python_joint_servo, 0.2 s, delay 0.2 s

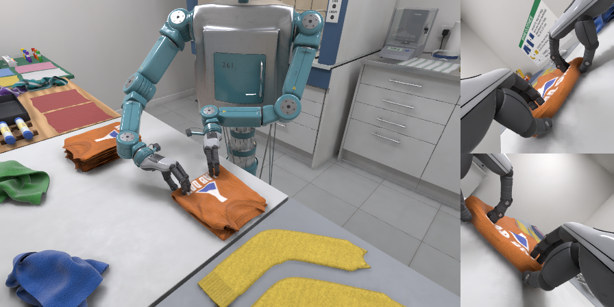R joints 48 27 -53 57 129 -45 -92, 576 -96 846, 22 53 -82, 32 76 57, 25, tips 16 26 124, 21 67 125, 4 65 125. L joints 41 -4 -84 81 -35 -101 96, 471 -27 845, 51 19 -84, -79 -29 -54, 24, tips 16 -26 124, 21 -65 125, 4 -65 125. Torso joints 329. Base. Camera 1145 164 1364, -83 -16 -54, -19 98 0
right.servo_j([0.844, 0.474, -0.924, 0.991, 2.244, -0.780, -1.611])
right.gripper.move(0.025)
right.move_thumb(0.016, 0.026, 0.124)
right.move_index(0.021, 0.067, 0.125)
right.move_middle(0.004, 0.065, 0.125)
left.servo_j([0.712, -0.065, -1.473, 1.408, -0.612, -1.768, 1.672])
left.gripper.move(0.024)
left.move_thumb(0.016, -0.026, 0.124)
left.move_index(0.021, -0.065, 0.125)
left.move_middle(0.004, -0.065, 0.125)
torso.move(0.329)
base.move(0.000, 0.000, 0.000)

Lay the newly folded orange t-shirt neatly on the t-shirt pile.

right.servo_j([0.840, 0.466, -0.919, 0.974, 2.246, -0.787, -1.625])
right.gripper.move(0.014)
right.move_thumb(0.015, 0.030, 0.124)
right.move_index(0.021, 0.060, 0.125)
right.move_middle(0.004, 0.057, 0.125)
left.servo_j([0.706, -0.064, -1.477, 1.400, -0.617, -1.763, 1.679])
left.gripper.move(0.013)
left.move_thumb(0.015, -0.031, 0.125)
left.move_index(0.021, -0.057, 0.126)
left.move_middle(0.004, -0.057, 0.125)
